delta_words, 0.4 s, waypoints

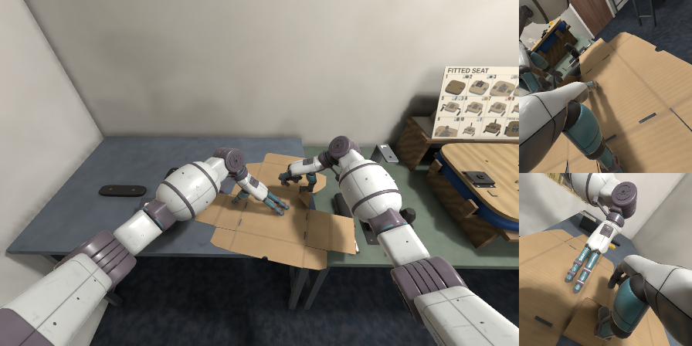R 145 680 619, -13 99 3, -96 -13 23, 26, tips 24 26 133, 25 91 135, 8 54 93. L -28 736 573, -13 98 13, -97 -16 17, 119, tips 21 18 150, 43 -177 119, 10 -195 120. Base. Head 5 44. Camera 741, 0 69 72, 100 0 0

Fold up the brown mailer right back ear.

R left 31 down 52 away 10 cw 1 open 1t500499500i500499500m500500499 L left 6 down 20 near 3 tipaway 1 cw 1 tipleft 7t500495502i506510509m505513514 B500500500 E501500
